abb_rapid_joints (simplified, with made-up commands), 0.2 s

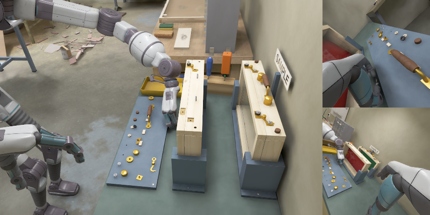R joints 74 99 -54 111 118 -34 -29, 620 -516 346, 25 15 -96, 84 46 29, 119, tips 21 -14 152, 30 130 154, 6 130 155. L joints 89 30 -86 68 102 -46 -69, 825 56 -10, 19 0 -98, -1 100 0, 17, tips 24 -32 133, 26 -84 135, 9 -54 93. Torso joints 471. Base. Camera 952 -829 783, -16 77 -62, 99 15 -6
T_ROB_R: MoveAbsJ [73.6,99.0,-53.8,110.7,117.9,-33.7,-29.1], v10, fine, tool0;
T_ROB_R: g_MoveTo 119.0;
T_ROB_R: Set_thumb [21.3,-13.6,151.9];
T_ROB_R: Set_index [29.9,129.6,153.6];
T_ROB_R: Set_middle [5.7,130.3,154.5];
T_ROB_L: MoveAbsJ [89.0,29.7,-85.6,68.3,102.4,-45.7,-68.5], v10, fine, tool0;
T_ROB_L: g_MoveTo 16.5;
T_ROB_L: Set_thumb [24.2,-32.3,133.3];
T_ROB_L: Set_index [25.8,-84.1,135.0];
T_ROB_L: Set_middle [8.6,-54.4,92.9];
Set_torso [471.1];
Set_base [0.0,0.0,0.0];

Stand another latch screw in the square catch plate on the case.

T_ROB_R: Set_thumb [21.2,-13.5,151.9];
T_ROB_L: MoveAbsJ [88.6,29.5,-85.5,67.8,102.4,-45.5,-68.9], v30, fine, tool0;
T_ROB_L: g_MoveTo 16.3;
T_ROB_L: Set_thumb [24.0,-32.3,133.3];
T_ROB_L: Set_index [25.9,-84.0,135.2];
T_ROB_L: Set_middle [7.8,-54.4,92.6];
Set_base [0.1,0.1,0.0];
